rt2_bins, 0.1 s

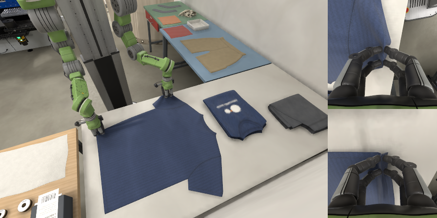R 436 -232 25, 0 0 -100, -98 19 0, 2, tips 18 -10 145, 18 8 144, -18 9 144, -18 -8 144. L 416 273 45, 0 0 -100, -98 19 0, 0, tips 19 9 144, 18 -7 144, -18 -8 144, -18 8 144. Base. Camera 1043 -143 817, -53 33 -78, 54 84 -1

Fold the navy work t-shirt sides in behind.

0 129 128 127 128 128 128 255 128 128 128 128 128 128 128 128 128 128 128 128 129 128 128 128 128 128 255 128 128 128 128 128 128 128 128 128 128 128 128 123 129 128
